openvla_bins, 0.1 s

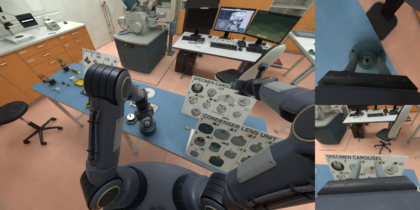R 441 -112 604, 22 -25 94, 96 21 -17, 40. L -69 121 732, 12 77 62, -86 40 -33, 56. Base. Camera 726, 0 -64 -77

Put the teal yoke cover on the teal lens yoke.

128 128 128 128 128 128 94 128 129 130 128 128 128 106 128 128 128
